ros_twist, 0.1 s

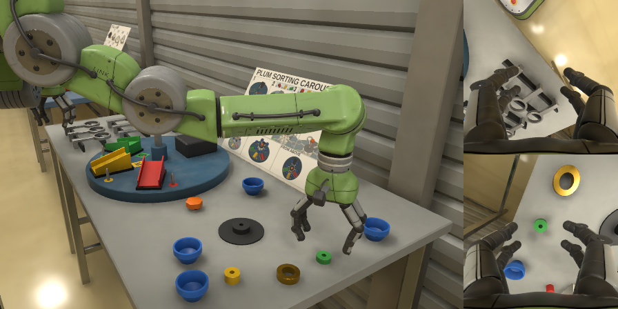R 533 -437 56, -1 0 -100, -50 87 0, 72, tips 18 -44 146, 18 44 146, -18 44 146, -18 -44 147. L 184 482 103, 0 0 -100, -75 66 0, 72, tips 18 44 146, 18 -44 147, -18 -44 146, -18 44 147. Base. Camera 54 -868 489, 48 79 -39, 85 -52 0

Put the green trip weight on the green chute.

right_twist: {linear: {x: 0.002, y: 0.002, z: -0.094}, angular: {x: 0.00, y: 0.00, z: 0.00}}
right_gripper: {position: 0.056}
right_thumb: {thumb_x: 0.000, thumb_y: 0.047, thumb_z: 0.000}
right_index: {index_x: 0.000, index_y: -0.046, index_z: 0.000}
right_middle: {middle_x: 0.000, middle_y: -0.046, middle_z: 0.000}
right_ring: {ring_x: 0.000, ring_y: 0.051, ring_z: 0.000}
left_twist: {linear: {x: 0.000, y: 0.000, z: 0.000}, angular: {x: 0.00, y: 0.00, z: 0.00}}
left_gripper: {position: 0.072}
left_thumb: {thumb_x: 0.000, thumb_y: 0.000, thumb_z: 0.000}
left_index: {index_x: 0.000, index_y: 0.000, index_z: 0.000}
left_middle: {middle_x: 0.000, middle_y: 0.000, middle_z: 0.000}
left_ring: {ring_x: 0.000, ring_y: 0.000, ring_z: 0.000}
cmd_vel: {linear: {x: 0.000, y: 0.000}, angular: {z: 0.00}}
